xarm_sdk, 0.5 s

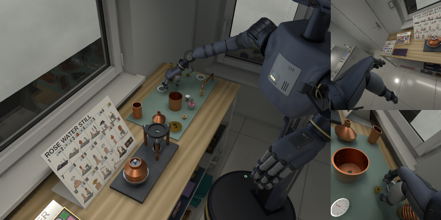R 315 -608 68, 0 -1 -100, 99 -13 0, 35, tips 15 22 124, 23 72 125, 6 72 125, -10 40 66, -22 39 60. L 410 351 521, 0 0 -100, -100 0 0, 96, tips 15 12 123, 21 -106 124, 4 -106 125, -13 -107 122, -28 -104 102. Base. Camera 810 645 1077, -26 -70 -66, -94 33 2
right.set_servo_cartesian([315.5, -608.1, 68.2, 180.0, 0.3, 82.5])
right.set_gripper_position(311)
right.move_thumb(15.0, 21.6, 124.4)
right.move_index(23.4, 71.8, 125.4)
right.move_middle(6.1, 71.8, 125.3)
right.move_ring(-9.9, 40.1, 66.1)
right.move_little(-21.7, 39.2, 59.6)
left.set_servo_cartesian([410.3, 351.1, 520.7, 179.9, -0.2, -89.8])
left.set_gripper_position(850)
left.move_thumb(15.0, 12.0, 123.1)
left.move_index(21.1, -105.7, 124.2)
left.move_middle(4.0, -106.2, 125.3)
left.move_ring(-12.5, -106.9, 121.5)
left.move_little(-28.1, -104.4, 102.2)
base.move(0.0, 0.0, 0.0)

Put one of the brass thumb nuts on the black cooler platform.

right.set_servo_cartesian([316.9, -607.2, 42.1, 180.0, 0.3, 82.5])
right.set_gripper_position(312)
right.move_thumb(14.6, 21.4, 124.1)
right.move_index(23.2, 72.0, 124.8)
right.move_middle(6.1, 72.0, 125.3)
right.move_ring(-9.9, 40.1, 66.2)
right.move_little(-21.5, 39.2, 59.7)
left.set_servo_cartesian([410.4, 351.0, 520.8, 179.9, -0.2, -89.8])
base.move(0.0, -0.1, 0.0)
